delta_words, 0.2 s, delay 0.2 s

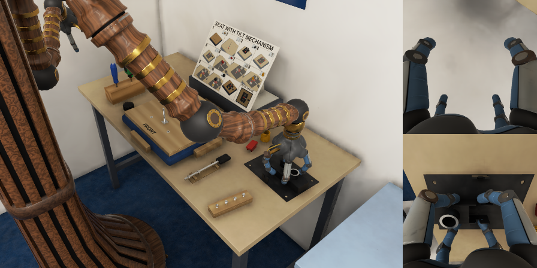R 301 946 944, 0 100 0, 19 0 98, 74, tips 0 -45 178, 41 -5 176, -5 48 177, -48 5 177. L -682 683 1729, -13 67 74, 26 74 -62, 195, tips 0 110 179, 110 0 179, 0 -110 179, -110 0 179. Base. Camera 1772, -1 62 78, 100 2 0

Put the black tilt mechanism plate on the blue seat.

R left 23 up 43 away 21 ccw 6 close 15t500519493i480512492m511476492r523486491 L right 0 B500500500
